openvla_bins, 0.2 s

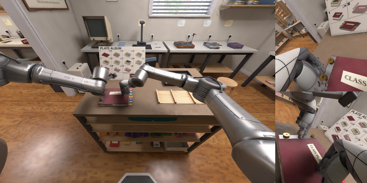R -108 17 686, -19 73 66, -63 -60 48, 0, tips 22 48 87, 18 52 135, 7 47 80, -11 44 72. L -262 13 676, 2 73 68, 77 42 -48, 23, tips 15 -30 134, 26 -68 136, 7 -71 135, -11 -44 71. Base. Head 0 42. Camera 517, 0 -74 -67

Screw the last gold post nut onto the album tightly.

128 128 128 128 128 128 0 128 128 128 128 128 128 128 128 128 128 128 128 128 129 128 128 66 72 42 127 131 128 128 131 128 128 130 128 128 128 128 128 128 128 128 128
